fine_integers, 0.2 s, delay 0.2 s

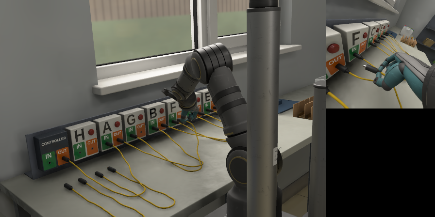R 535 -268 74, 43 1 -90, 2 -100 -1, 0, tips 15 30 90, 16 44 92, 5 37 54. Base. Camera -392 691 487, 71 -65 -25, -68 -73 -6
53521,-26788,7441,-30536,-253,-6879,0,1473,2973,9050,1646,4410,9187,534,3679,5380,0,0,0

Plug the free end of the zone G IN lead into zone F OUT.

57712,-34676,4785,-30828,1840,-6817,0,1574,3875,8650,1767,3610,8687,534,3764,5330,15,-2,0
